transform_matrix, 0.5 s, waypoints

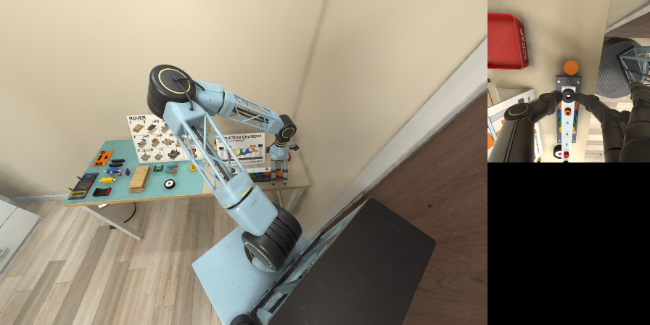R 338 -349 902, 0 1 -100, -82 58 0, 19, tips 0 -23 175, 30 111 167, 0 19 177, -30 112 167. Base. Camera 0 155 1627, 50 -41 -77, -63 -78 0
matrix: -0.575 -0.818 0.004 0.338 -0.818 0.575 0.008 -0.349 -0.009 0.001 -1.000 0.902; gripper: 0.019; thumb: 0.000 -0.023 0.175; index: 0.030 0.111 0.167; middle: 0.000 0.019 0.177; ring: -0.030 0.112 0.167
base: 0.000 0.000 0.000

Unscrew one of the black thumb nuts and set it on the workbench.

matrix: 0.262 -0.965 -0.002 0.338 -0.965 -0.262 0.006 -0.351 -0.006 0.000 -1.000 0.902; gripper: 0.004; thumb: 0.000 -0.003 0.167; index: 0.030 0.096 0.175; middle: 0.000 -0.009 0.164; ring: -0.030 0.099 0.175
